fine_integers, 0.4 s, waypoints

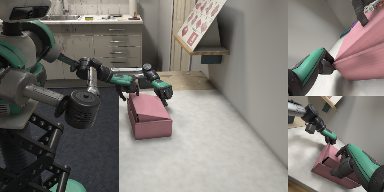R 490 64 913, 32 1 -95, 94 6 32, 31, tips 15 16 124, 15 79 125, 6 43 72, -10 41 63, -21 39 58. L 659 93 845, 21 -47 -86, -35 78 -52, 0, tips 8 -50 121, 19 -40 122, 6 -45 72, -10 -40 63, -22 -39 57. Base. Camera 431 -976 1415, 10 89 -43, 99 -11 1
49003,6392,91345,19828,21038,3450,3057,1450,1577,12444,1450,7928,12543,647,4339,7173,-989,4083,6322,-2103,3938,5753,65858,9254,84462,-6161,28608,-8005,0,765,-5032,12110,1853,-4031,12164,575,-4471,7159,-976,-4050,6294,-2150,-3948,5696,0,0,0

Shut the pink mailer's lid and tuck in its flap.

48072,6312,89206,20958,22235,1276,4123,1459,944,12444,1550,8728,12543,648,4340,7355,-985,4073,6603,-2098,3936,5943,65880,9276,84472,-6168,28602,-8003,0,1476,-4342,12396,1644,-5036,12543,574,-4324,7352,-990,-4031,6604,-2150,-3948,5896,-4,1,-1
